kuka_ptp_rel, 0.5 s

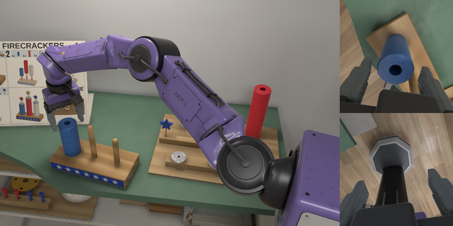R joints 128 46 85 127 87 113 -136, 325 -108 362, 0 0 -100, 0 -100 0, 94. L joints 127 50 -59 53 51 -77 -7, 272 795 168, 1 0 -100, 80 -59 0, 74. Torso joints 829. Base. Camera -399 226 894, 73 26 -64, 36 -93 3

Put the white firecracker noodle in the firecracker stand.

R: PTP_REL {A1 -0.12, A2 0.04, A3 -0.01, A4 0.22, A5 -0.05, A6 -0.18, A7 0.23}
L: PTP_REL {A1 0.16, A2 -15.49, A3 1.95, A4 13.47, A5 2.42, A6 3.47, A7 6.06}
SET_torso({t1 1.4})
